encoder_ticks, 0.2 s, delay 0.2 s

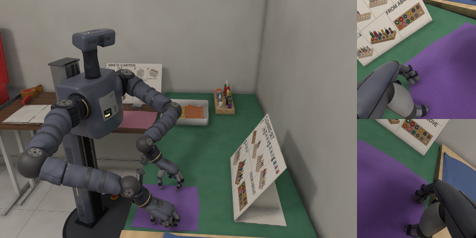R joints 87 69 -108 98 -99 31 -163, 561 -332 16, 0 11 -99, 95 31 3, 52, tips 15 10 124, 23 77 126, 6 76 125, -10 40 66, -22 39 59. L joints 72 -6 -93 85 34 -96 111, 499 -143 16, 6 -10 -99, -95 -31 -3, 51, tips 15 -11 125, 23 -77 126, 6 -77 125, -10 -40 66, -22 -39 60. Torso joints 606. Base. Camera 918 -1041 842, -35 82 -45, 92 39 -1
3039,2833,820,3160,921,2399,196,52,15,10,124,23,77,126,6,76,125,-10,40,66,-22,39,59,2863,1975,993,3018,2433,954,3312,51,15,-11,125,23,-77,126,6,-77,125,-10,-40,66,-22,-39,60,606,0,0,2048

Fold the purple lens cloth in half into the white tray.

3037,2831,819,3157,920,2393,195,30,15,13,125,23,68,126,6,68,125,-10,40,66,-22,39,59,2862,1974,989,3015,2430,956,3313,44,15,-11,124,23,-68,126,6,-69,125,-10,-40,66,-21,-39,60,605,0,0,2048
